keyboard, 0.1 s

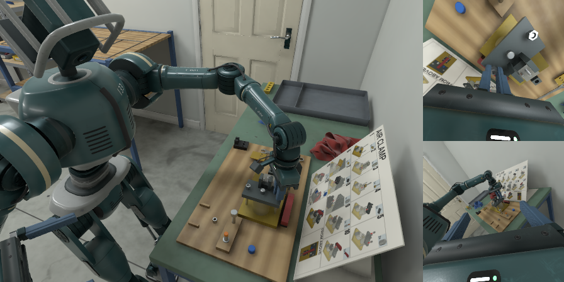R -235 393 231, 84 7 53, 49 30 -82, 110. L 180 572 506, 0 100 1, -11 -1 99, 12. Base. Camera 1542, -2 60 80, 100 3 0

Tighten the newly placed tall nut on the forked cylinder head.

L> e11 x12
